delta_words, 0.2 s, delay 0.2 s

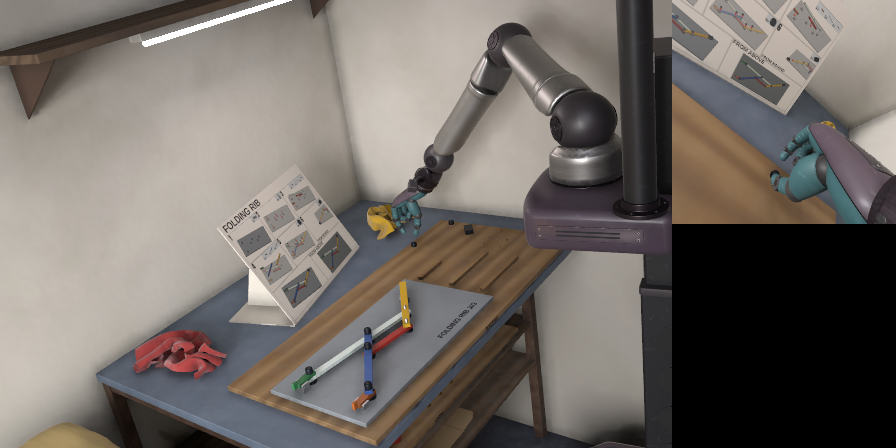R 47 831 1866, 0 100 -1, -83 0 56, 12, tips 14 28 125, 15 65 125, 7 43 74, -9 40 66, -21 39 59. Base. Camera 1661, -7 38 92, 98 18 0

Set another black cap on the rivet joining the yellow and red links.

R right 7 down 15 away 18 cw 1t500500500i500500500m500500500r500500500l500500499 B500500500
